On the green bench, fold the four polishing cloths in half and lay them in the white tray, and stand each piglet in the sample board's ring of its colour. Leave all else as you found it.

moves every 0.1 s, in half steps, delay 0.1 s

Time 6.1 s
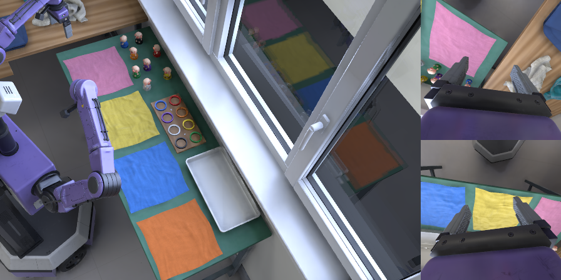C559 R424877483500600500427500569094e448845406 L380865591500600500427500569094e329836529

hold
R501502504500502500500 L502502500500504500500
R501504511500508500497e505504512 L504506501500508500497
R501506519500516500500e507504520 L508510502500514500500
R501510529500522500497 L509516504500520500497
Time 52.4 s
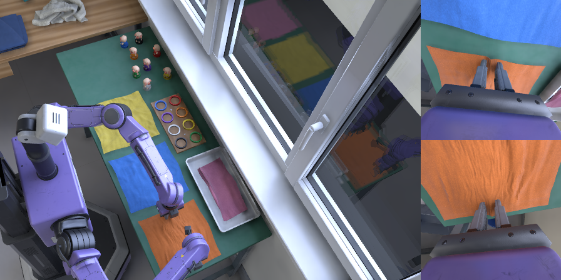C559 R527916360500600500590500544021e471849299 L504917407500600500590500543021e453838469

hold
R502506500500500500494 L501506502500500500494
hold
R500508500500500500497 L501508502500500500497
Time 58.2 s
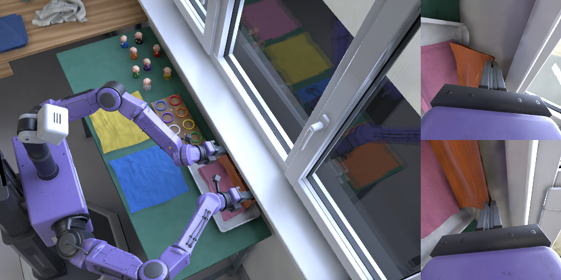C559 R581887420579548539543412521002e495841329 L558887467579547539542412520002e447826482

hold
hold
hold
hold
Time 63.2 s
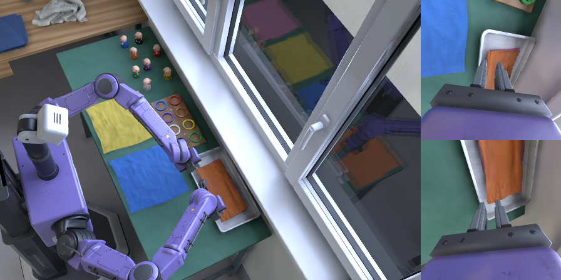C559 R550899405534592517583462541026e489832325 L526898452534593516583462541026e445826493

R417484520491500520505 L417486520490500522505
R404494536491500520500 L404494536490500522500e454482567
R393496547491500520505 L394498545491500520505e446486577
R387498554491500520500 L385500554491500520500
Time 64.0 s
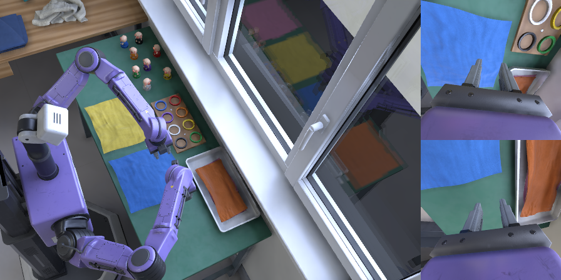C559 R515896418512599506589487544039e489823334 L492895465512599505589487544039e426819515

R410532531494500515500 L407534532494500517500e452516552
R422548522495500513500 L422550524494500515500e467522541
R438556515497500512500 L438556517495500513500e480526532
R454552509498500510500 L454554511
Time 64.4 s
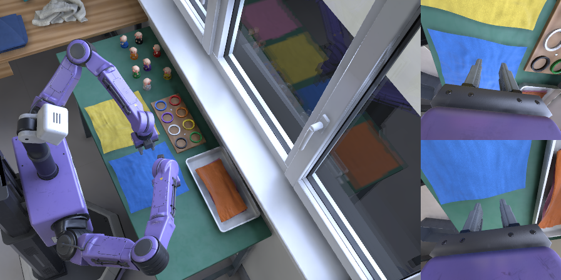C559 R499901423504600501590496544039e491822341 L476901470504600501590496544039e417821524

R467540506499500506500 L467542508499500506500
R481524503 L481524503499500504500
L489510501
hold
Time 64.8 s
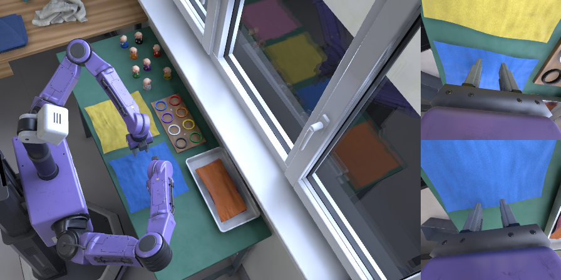C559 R494908424500600500590500544039e493825345 L471908471500600500590500544039e415824527

hold
hold
R500508500 L500508500
R500518500 L500518500
R500530500 L500530500
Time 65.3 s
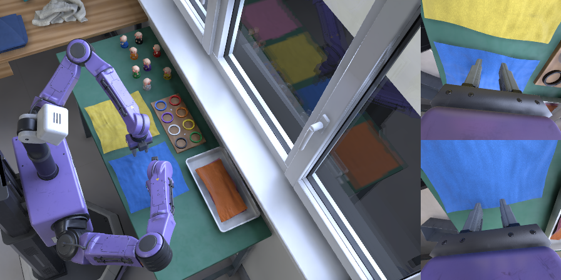C559 R494909424500600500590500544039e493825345 L471909471500600500590500544039e415824528

R500534500 L500534500
R500530500 L500530500
R500522500 L500522500
hold
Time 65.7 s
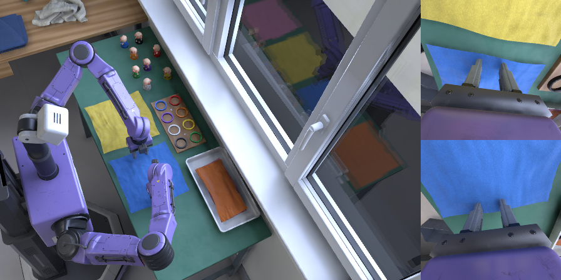C559 R494914424500600500590500544039e495827346 L471914471500600500590500544039e417826527

L500506500
hold
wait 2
R500502500 L500500500
R500504500 L500502500
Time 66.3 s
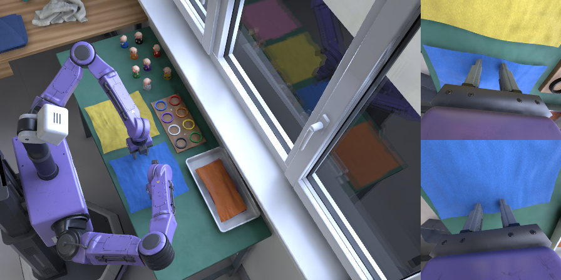C559 R494915424500600500590500544039e495828347 L471915471500600500590500544039e417827527

R500506500 L500504500
R500506500 L500506500
R500506500 L500508500
R500508500 L500508500
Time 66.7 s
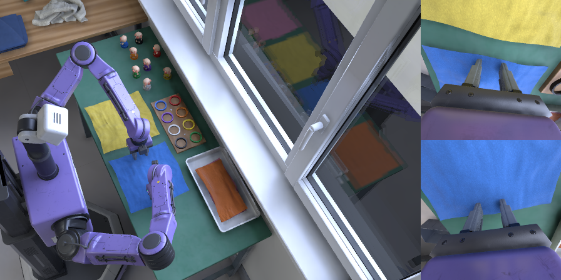C559 R494916424500600500590500544039e495828347 L471916471500600500590500544039e418827527

R500508500 L500508500
L500508500
hold
L500506500
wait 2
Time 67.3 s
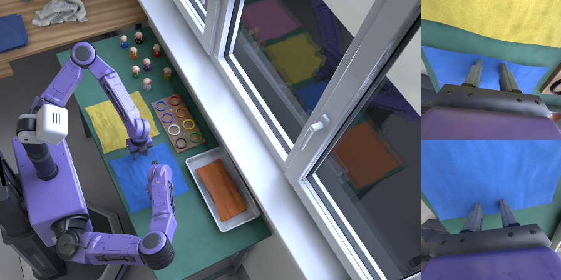C559 R494917424500600500590500544039e495828347 L471917471500600500590500544039e418827527

R500506500500500500496 L500506500500500500496
hold
hold
hold
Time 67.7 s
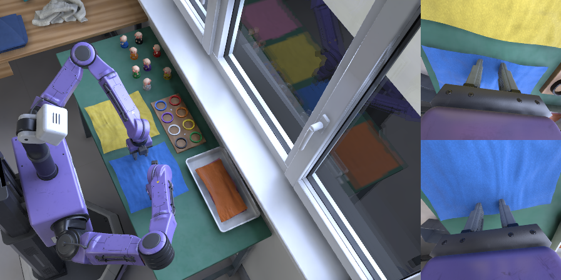C559 R494917424500600500590500544036e495828347 L471917471500600500590500544036e418827527

R500506500500500500494 L500504500500500500494
hold
L502506500
hold
R502506500502500500494 L502506500498502500494
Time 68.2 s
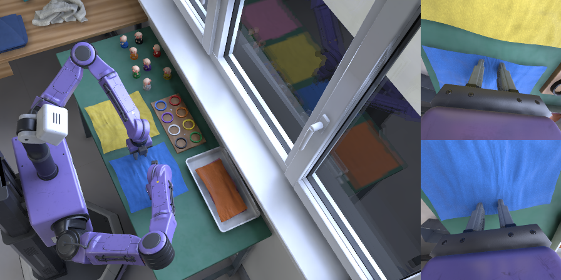C559 R493917424500600500590500544031e495828347 L471917471500600500590500544031e418827527

hold
hold
R502508500 L502506500500500500500
R502508500500500500494 L502506500500500500494
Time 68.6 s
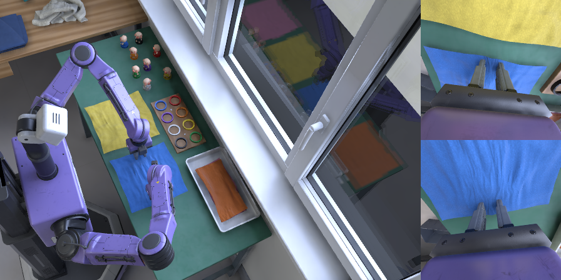C559 R493917424500600500590500544026e495828347 L471917471500600500590500543026e418827527

R502506500
hold
hold
R502506500500500500494 L502506500500500500494
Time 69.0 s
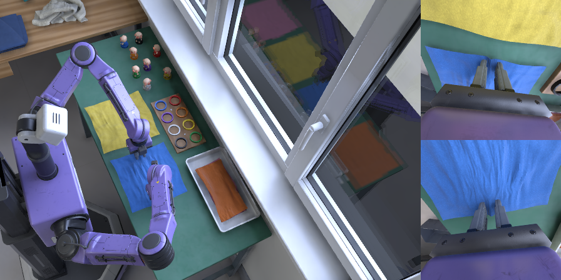C559 R493917424500600500590500544021e495828347 L471917471500600500590500543021e418827527

hold
hold
hold
R502506500500500500494 L502506500500500500494
hold
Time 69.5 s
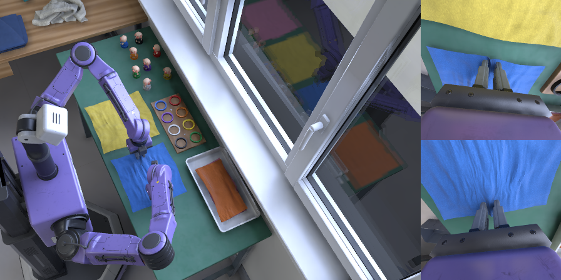C559 R493917424500600500590500544016e495828347 L471917471500600500590500543016e418827527

hold
hold
R502508500500500500497 L500506500498500500497
R502506500500500500504 L500506500498500500497
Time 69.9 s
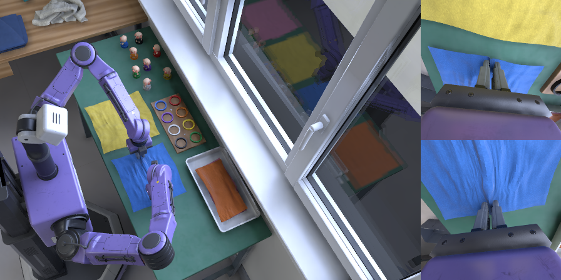C559 R493917424500600500590500544007e495828347 L471917471500600500590500543007e418827527

L500506500500500500497
hold
R502506500500500500490
hold
